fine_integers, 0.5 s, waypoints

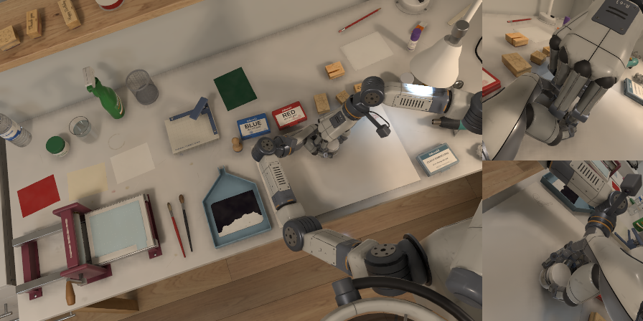R 451 125 57, 0 -1 -100, -7 100 -1, 33, tips 16 22 124, 24 70 125, 5 71 125, -10 41 57, -21 40 52. L 454 127 26, -51 -65 -55, -78 62 -1, 34, tips 17 -22 124, 24 -71 125, 6 -72 126, -10 -43 56, -22 -42 50. Camera 19 380 1171, 39 1 -92, -30 -94 -14
45087,12549,5714,1057,-31354,140,3341,1614,2214,12414,2359,6963,12546,528,7146,12523,-961,4088,5718,-2136,4008,5214,45371,12748,2559,9542,-19877,5218,3447,1653,-2185,12430,2402,-7073,12549,633,-7191,12586,-984,-4346,5559,-2218,-4189,5041

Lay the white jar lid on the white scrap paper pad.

45106,12669,6106,5416,-30939,-41,1875,1405,3589,12109,2267,6301,12418,601,6533,12349,-1023,4353,5554,-2136,4108,5114,45341,12724,2432,9534,-19889,5115,1940,1551,-3632,12142,2305,-6233,12353,569,-6183,12284,-996,-4362,5548,-2191,-4194,5040
